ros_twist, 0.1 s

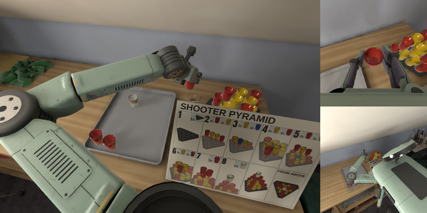R 771 -8 200, 70 -30 -64, -39 -92 0, 46. Base. Head 12 48. Camera 233 16 584, 66 14 -74, 21 -98 0

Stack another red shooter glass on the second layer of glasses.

twist: {linear: {x: -0.019, y: -0.230, z: 0.027}, angular: {x: 0.00, y: 0.00, z: 0.00}}
gripper: {position: 0.040}
cmd_vel: {linear: {x: 0.000, y: 0.000}, angular: {z: 0.00}}
head: {pan: 0.00, tilt: 0.00}
